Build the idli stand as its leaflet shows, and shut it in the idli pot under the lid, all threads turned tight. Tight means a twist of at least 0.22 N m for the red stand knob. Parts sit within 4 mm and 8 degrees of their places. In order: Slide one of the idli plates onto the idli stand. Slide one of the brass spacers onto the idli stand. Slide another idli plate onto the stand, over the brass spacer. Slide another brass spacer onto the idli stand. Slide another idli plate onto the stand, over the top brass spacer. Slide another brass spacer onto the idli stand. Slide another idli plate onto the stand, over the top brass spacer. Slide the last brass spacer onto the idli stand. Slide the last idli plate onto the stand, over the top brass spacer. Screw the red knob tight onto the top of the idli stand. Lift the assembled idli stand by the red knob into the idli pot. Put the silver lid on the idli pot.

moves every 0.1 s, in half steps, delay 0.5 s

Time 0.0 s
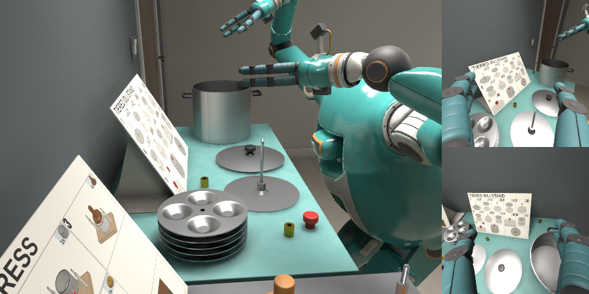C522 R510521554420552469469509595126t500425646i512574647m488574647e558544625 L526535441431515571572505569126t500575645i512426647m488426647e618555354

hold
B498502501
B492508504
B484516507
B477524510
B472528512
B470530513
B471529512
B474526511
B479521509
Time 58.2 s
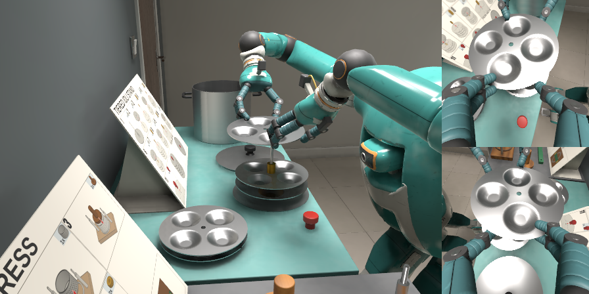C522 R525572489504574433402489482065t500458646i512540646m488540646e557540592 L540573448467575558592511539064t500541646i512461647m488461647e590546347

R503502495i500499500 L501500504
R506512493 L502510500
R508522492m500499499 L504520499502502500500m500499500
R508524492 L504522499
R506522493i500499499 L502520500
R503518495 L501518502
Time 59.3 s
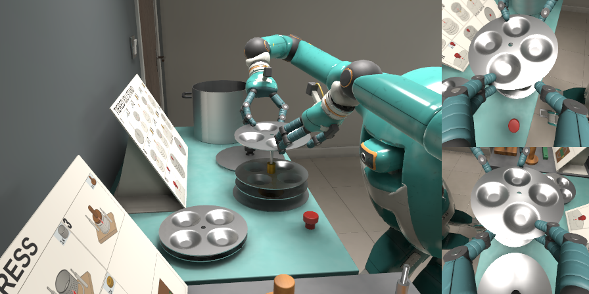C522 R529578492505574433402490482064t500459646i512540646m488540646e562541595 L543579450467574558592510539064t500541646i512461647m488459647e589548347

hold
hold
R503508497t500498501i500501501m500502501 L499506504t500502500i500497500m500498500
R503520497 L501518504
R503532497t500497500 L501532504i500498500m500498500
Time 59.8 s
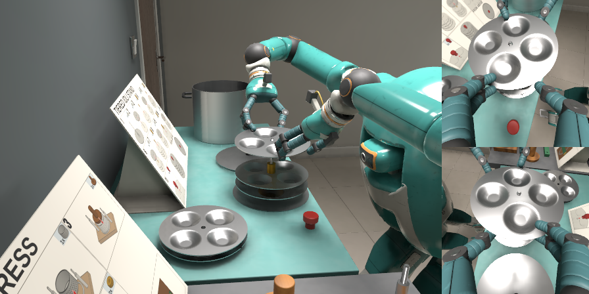C522 R529581492505574433402490482063t500460645i512540646m488540646e562542595 L543582450467574558591510539064t500541646i512461647m488460646e589549346

R503542497m500501500 L501542504
R503550497 L499546504
R505550497i500501500 L499546504
R505536497 L501536504
R502522499 L501522502
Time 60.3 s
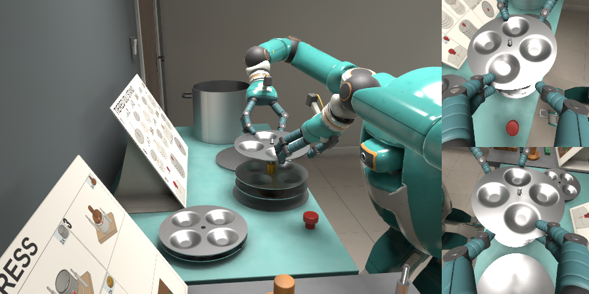C522 R529584492505574433402490482067t500458646i512541647m488542647e562542596 L543585450467574558591510539067t500543645i512458647m488458646e589550346

R499510504 L501508496
R497502512 L503500488
R493492519 L507492479500502500500m500501501
R492484525t500501500 L508486473m500501500
R492474525 L506476473
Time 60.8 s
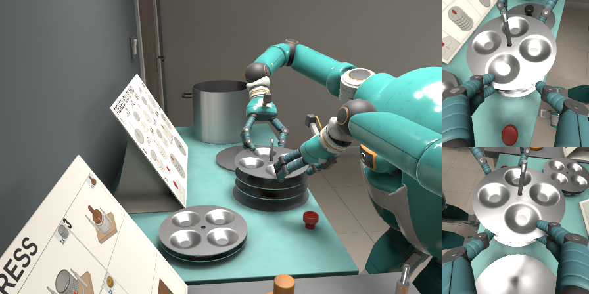C522 R529595492505574433402490482069t500456645i512542647m488543647e561545596 L543596450467574558591510539068t500543645i512458647m488457646e588556346

R493470521 L505468479
R497478514 L503478488
hold
hold
hold
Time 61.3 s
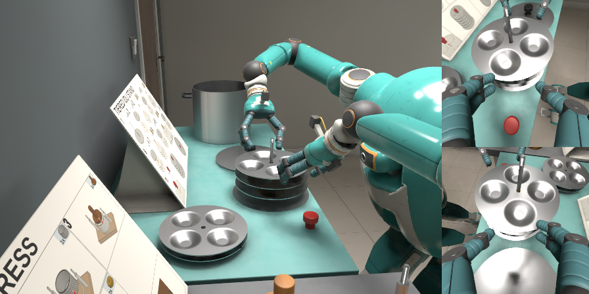C522 R527593496505574433402490481069t500456645i512543647m488543647e564544597 L545594445467574559592510538068t500543646i512458647m488458647e594555343

hold
L498484500t500499500i500501500m500501500
L499466498t500496500i500503500m500503500e502480500
L499450498t500499500i500501500m500501500e505474505
L498440500500498500500t500496500i500503500m500504500e501474506
L500448502t500501500i500501500m500500501e496480507
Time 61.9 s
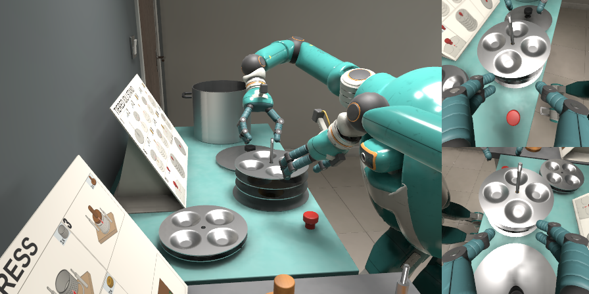C522 R527590499505574433402490481069t500457645i512543647m488543647e567543598 L545590443467574559592510538068t500543646i512458647m488458646e597552341

L501468502t500501500i500500499m500499500e497488505
L500482500i500499500m500499500
hold
hold
hold
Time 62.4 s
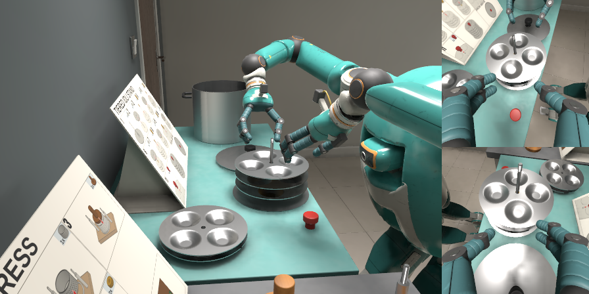C522 R527590499505574433402490481069t500457645i512543647m488543647e566543598 L545577443467574558592510539062t500540646i512461647m488461647e598546343

B500499502
B500495506
B500489513
B499483520
B499479526
R500500502 B500475531
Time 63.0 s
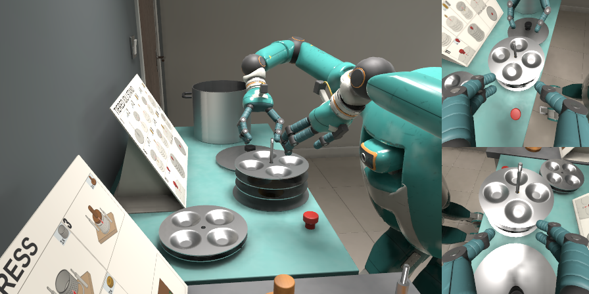C522 R527590499505574433402490481069t500457645i512543647m488543647e566543598 L545575443467574559592510539064t500541646i512460647m488460647e598546343

B500471536
B500468539
B500466542
B500464543
B500464543
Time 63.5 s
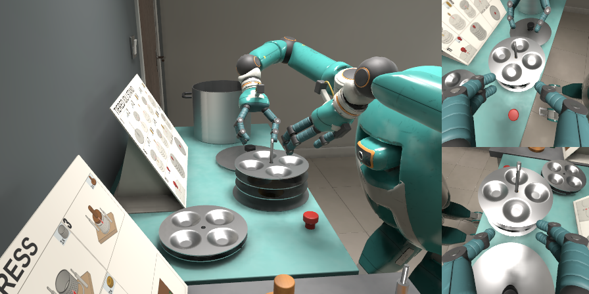C522 R524590499509574434404490475069t500457645i512543647m488543647e558543601 L546575444464574557589510544064t500541646i512460647m488460647e604546347

B500466542
B500468541
B499470538
B499473533
B500477528
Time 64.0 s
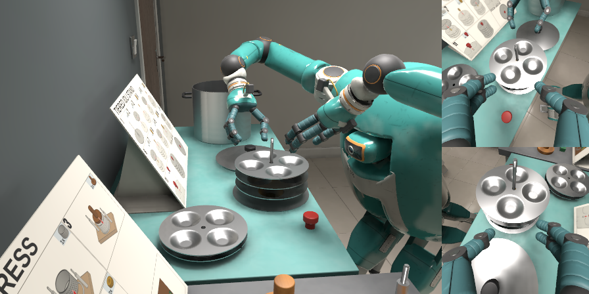C522 R518590499519574436409490461069t500457645i512543647m488543647e535543605 L548575448455574550581510557064t500541646i512460647m488460647e620546361

B500482522
B500487516
B500492510
hold
hold
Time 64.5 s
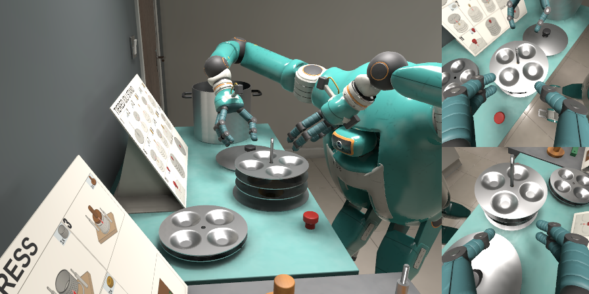C522 R511590498529574439415490448069t500457645i512543647m488543647e513543605 L548575452448574543572510569064t500541646i512460647m488460647e633546377

hold
hold
L500500502
hold
hold
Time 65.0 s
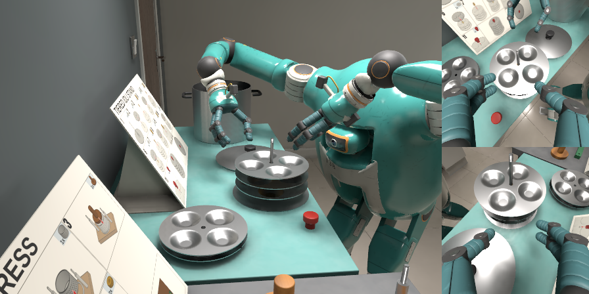C522 R509590497532574441418490443069t500457645i512543647m488543647e505543604 L548575454446574540568510572064t500541646i512460647m488460647e637546383

R487490501505508495500t500502500i500499500m500499500
R470478505511520486500t500510500i500490500m500490500
R450464513520534478500t500512500i500488500m500488500
R434452519525544471500t500511500i500488500m500488500
R426442528530552468500t500503499i500498499m500498499
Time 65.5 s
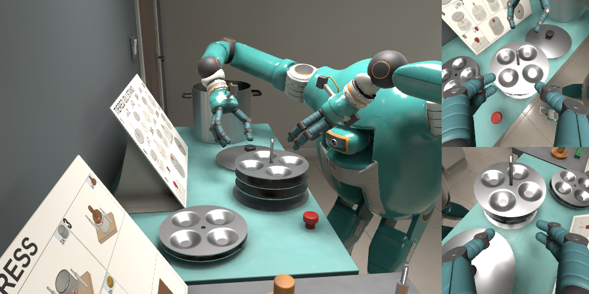C522 R509590497532574441418490443069t500457645i512543647m488543647e505543604 L548575454446574540568510572064t500541646i512460647m488460647e637546383

R423436539533558467500t500508499i500494499m500494499
R425434550531562466500t500502500i500498500m500498500
R429434557531562466500t500506499i500494499m500494499
R433434566530562468500t500498500i500499500m500499500
R436438571530562470500
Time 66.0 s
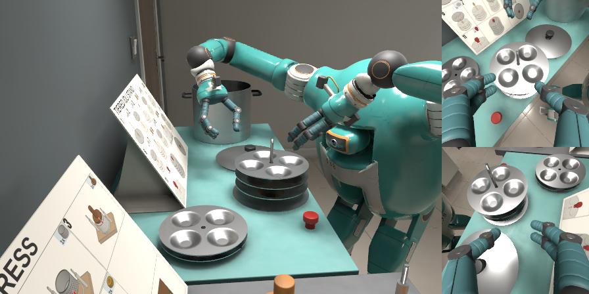C522 R496580501530578444406514469045t500469645i512531647m488531647e504542602 L548575454446574540568510572064t500541646i512460647m488460647e637546383

R439444576530564470500t500497501
R442448579530564470500t500499501
R448456580529566472500
R454464575528564476500
R466476558523550481500e498486489
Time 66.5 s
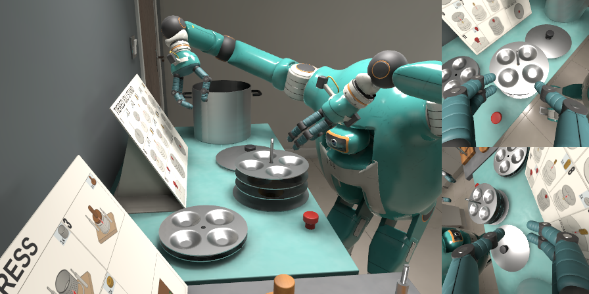C522 R478564515526583450414543526036t500473645i512527646m488527646e503540601 L548575454446574540568510572064t500541646i512460647m488460647e637546383

R476488540515536487500
R481494530512532491500
R482494531512530491500e503488497
R482492533515534489500e509474496
R479494538516542485500e511468496
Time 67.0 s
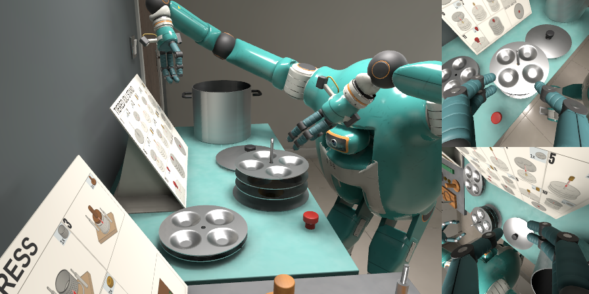C522 R463550538522588458466548581040t500471646i512527646m488527646e502537598 L548575454446574540568510572064t500541646i512460647m488460647e637546383

R476496542518548486500e511468496
R473502545520554484500e510472494
R471510547523564483500e508478494
R471516547523570481500e504486493
R472520541523570483500
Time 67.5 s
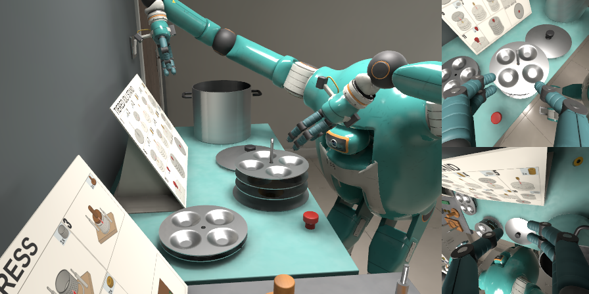C522 R458548547520590462496540592039t500471646i512527646m488527646e503534597 L548575454446574540568510572064t500541646i512460647m488460647e637546383

R473524535522570485500
R474530531522572485500
R475534527520572486500
R474538523519572488500
R475542519519572488500
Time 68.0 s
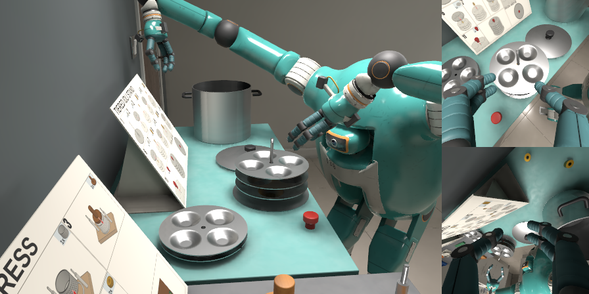C522 R450550561517594469558516580039t500471646i512527646m488527646e505527595 L549575454446574540568510572064t500541646i512460647m488460647e637546383

R476544515519574490500
R477546511518574492500
R477548509516574492500
R478550507516574493500
R477554503515574495500
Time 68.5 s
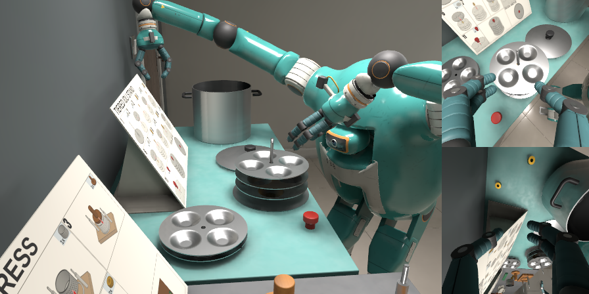C522 R442559569512597477597494525039t500471646i512527646m488527646e504529595 L549575454446574540568510572064t500541646i512460647m488460647e637546383

R477556501513574497500
R478556497513576497500
R479558495513576497500
R477560493513576499500
R478562491512576503500
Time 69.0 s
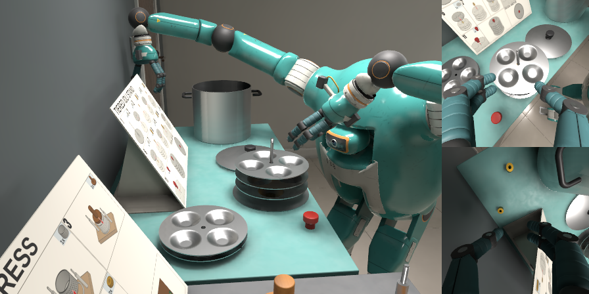C522 R436573572507599486588487455039t500471646i512527646m488527646e502532594 L548575454446574540568510572064t500541646i512460647m488460647e637546383

R480562489512574503500
R484558490510564502500
R487550493505550503500e487518493
R493542496503530503500e492520500
R496536499
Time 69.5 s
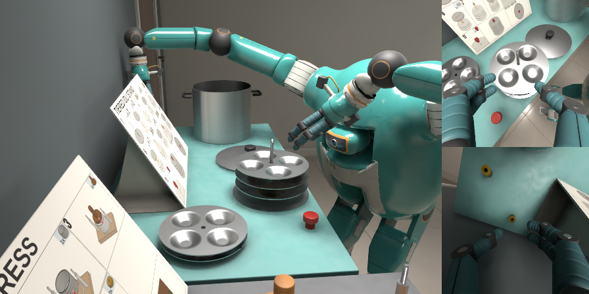C522 R429589571503600495535494407039t500471646i512527646m488527646e499535591 L548575454446574540568510572064t500541646i512460647m488460647e637546383

R500522498500502500500
R500508500
hold
R500500500
Rt500502500i500499500m500499500
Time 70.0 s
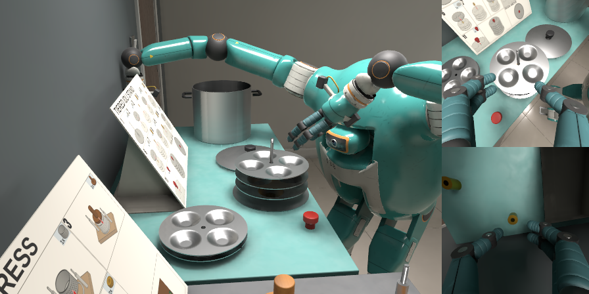C522 R426603569500600501490501401039t500471646i512527646m488527646e496540589 L548575454446574540568510572064t500541646i512460647m488460647e637546383

R507508504t500505500i500496500m500496500 L500494500
R518522512t500505500 L500484498
R516530512t500505500i500496500m500496500 L500480498
R507530506t500505500i500496500m500496500 L500482498
R502524500t500505500i500496500m500496500 L500488498
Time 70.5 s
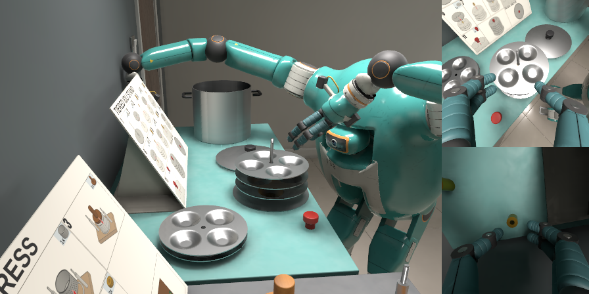C522 R425605569500600500490500401039t500471646i512527646m488527646e496540589 L548575454446574540568510572064t500541646i512460647m488460647e637546383

R500514498t500505500i500496500m500496500
R500506500t500505500i500496500m500496500
Rt500505500i500496500m500496500
Rt500505500i500496500m500496500
Rt500503500i500496500m500496500
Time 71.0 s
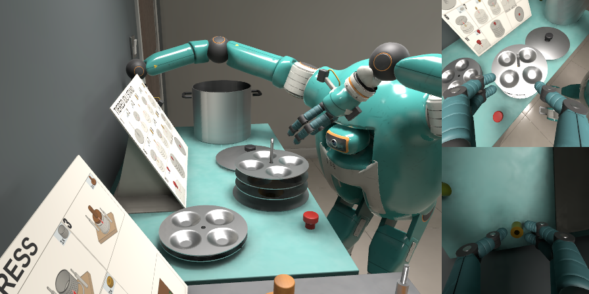C522 R428612571500600500490500401026t500478646i512522646m488522646e498541593 L549571453446574540568510572064t500541646i512460647m488460647e637545384

Rt500500499i500496500m500501500
Rt500499499i500498500
Rt500506498i500498499m500496499
Rt500511496i500496498m500492498
R500486500t500510497m500493498
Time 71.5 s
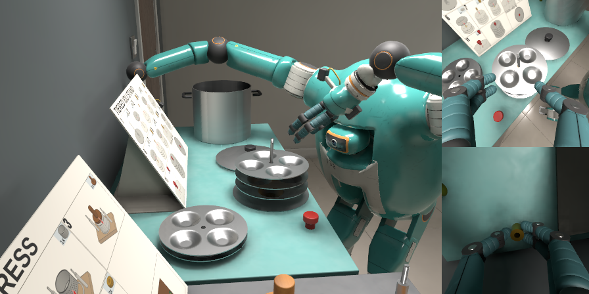C522 R428613571500600500490500401015t500485646i512516646m488517647e498541593 L549571453446574540568510572064t500541646i512460647m488460647e637544384

R500466500t500509497i500495498m500493498
R504440499i500494498m500492497
R509414498t500509497i500493498m500491497
R511396498t500510496i500492497m500490497
R514390501t500511495m500489496 L500500500
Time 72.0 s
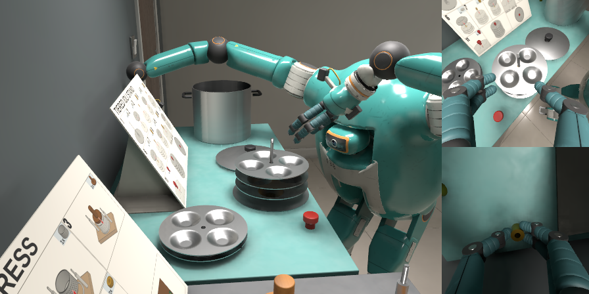C522 R428613571500600500490500401012t500487645i512515646m488517647e498541593 L549571453446574540568510572064t500541646i512460647m488460647e637544384

R514388503t500512495i500491497e511472496
R514386503502500500500e507466487
R513388497e504464476
R511390490
R510392474
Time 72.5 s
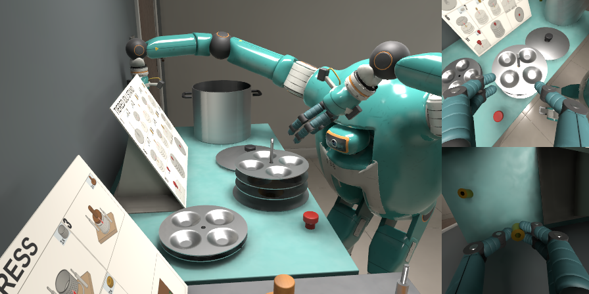C522 R431588570500600500490500401011t500487645i512514646m488517646e501536595 L549571453446574540568510572064t500541646i512460647m488460647e637544384

R514400458
R516410448
R516420448
R512440458
R508460473
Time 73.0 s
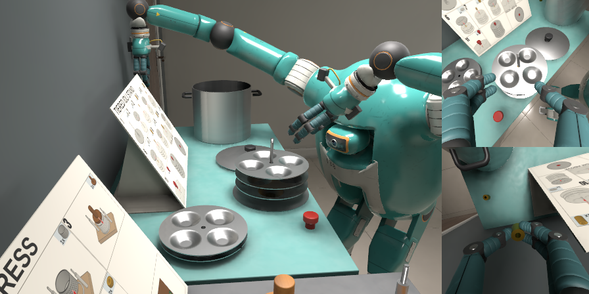C522 R435557568500600500490500401011t500487645i512514646m488517646e501526587 L549571453446574540568510572064t500541646i512460647m488460647e637544384

R505480487
R501492496
hold
hold
hold
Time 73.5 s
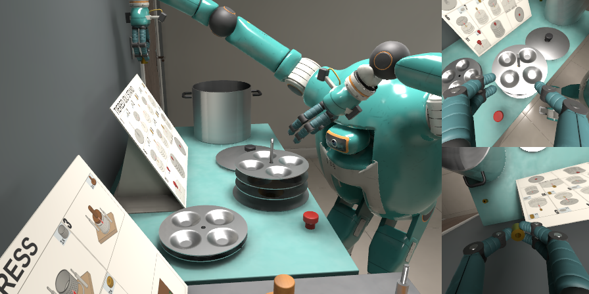C522 R438537557500600500490500401011t500487645i512514646m488517646e502515570 L549571453446574540568510572064t500541646i512460647m488460647e637544384

B500502498
B500506493
B501512486
B501517479
B502522473
B502527468
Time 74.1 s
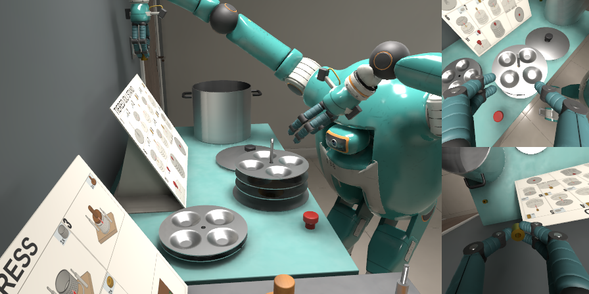C522 R439536556500600500490500401011t500487645i512514646m488517646e503514568 L549571453446574540568510572064t500541646i512460647m488460647e637544384

B502530464
B503532461
B503534459
B503535458
B503535458
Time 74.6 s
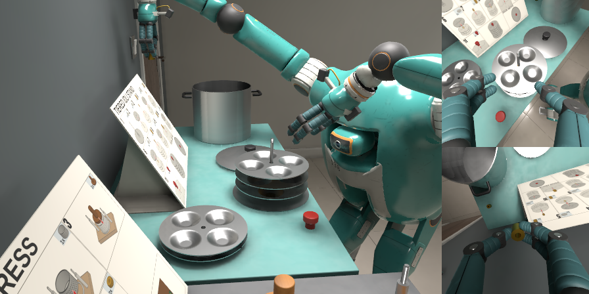C522 R445536561500600500483500401011t500487645i512514646m488517646e510514569 L548571452449574544573510568064t500541646i512460647m488460647e632544376

B503534459
Rt500511496i500491496m500489496 B503533461
B502530463
B502527467
B502523473
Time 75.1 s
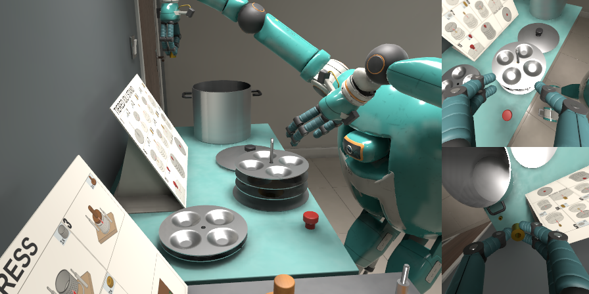C522 R464536572500600500467500406011t500487645i512514646m488517646e531514569 L548571447457574552583510555064t500541646i512460647m488460647e616544357

B501518478
B501513484
B501507491
hold
hold
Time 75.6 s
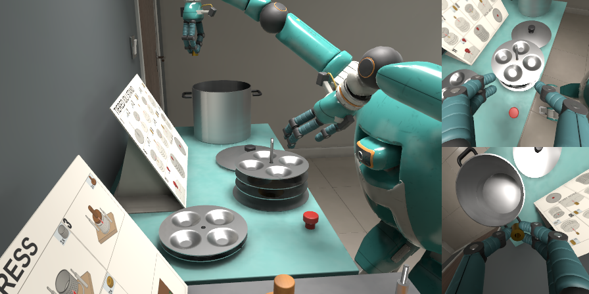C522 R481536578500600500454500411011t500487646i512514646m488516646e546514566 L546571442465574557590510543064t500541646i512460647m488460647e602544345

hold
hold
hold
hold
hold
